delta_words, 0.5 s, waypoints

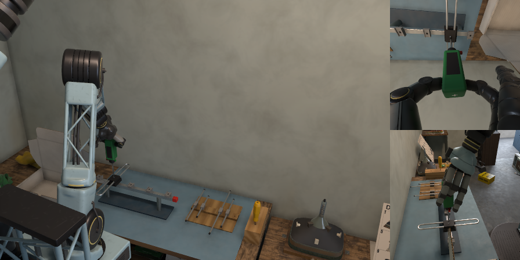R -381 938 1622, 9 85 51, -94 -9 31, 36, tips 0 -33 158, 30 99 175, 0 26 159, -30 95 176. Camera 2048, 1 47 88, 100 -2 0

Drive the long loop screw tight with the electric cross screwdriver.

R right 1 down 4 cw 1 tipleft 1 close 15t500517491i500500500m500477492r500500500
